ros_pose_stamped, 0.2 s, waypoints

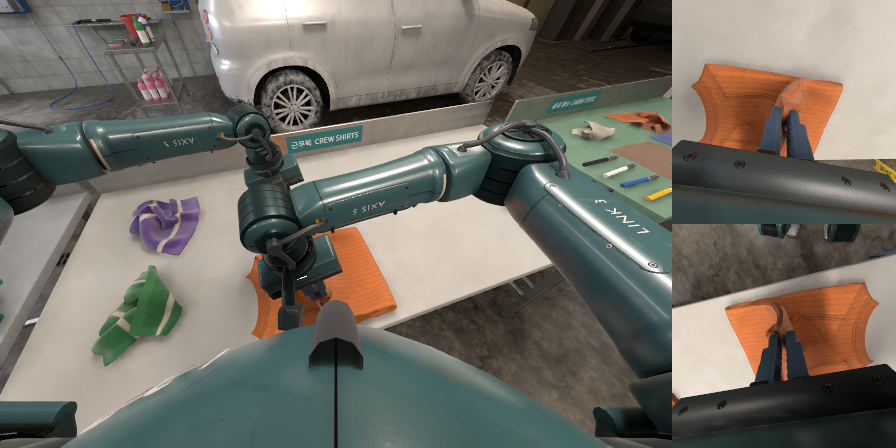R 299 33 999, 7 -20 -98, -31 93 -21, 8. L 519 111 1000, 7 -20 -98, 31 -93 21, 8. Base. Head 0 48. Camera 108 0 1391, 67 0 -74, 0 -100 0
right_pose: {position: {x: 0.2994, y: 0.0334, z: 0.9992}, orientation: {x: -0.158, y: 0.982, z: -0.103, w: 0.020}}
right_gripper: {position: 0.0078}
left_pose: {position: {x: 0.5195, y: 0.1113, z: 0.9998}, orientation: {x: 0.982, y: 0.158, z: 0.017, w: 0.102}}
left_gripper: {position: 0.0082}
base: {forward: 0.0000, left: 0.0000, turn_left: 0.000}
head: {pan: 0.000, tilt: 0.837}

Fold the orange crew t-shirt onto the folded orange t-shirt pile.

right_pose: {position: {x: 0.2984, y: 0.0364, z: 0.9972}, orientation: {x: -0.158, y: 0.982, z: -0.103, w: 0.020}}
right_gripper: {position: 0.0070}
left_pose: {position: {x: 0.5185, y: 0.1143, z: 0.9978}, orientation: {x: 0.982, y: 0.158, z: 0.017, w: 0.102}}
left_gripper: {position: 0.0071}
base: {forward: 0.0000, left: -0.0002, turn_left: 0.000}
head: {pan: -0.003, tilt: 0.836}
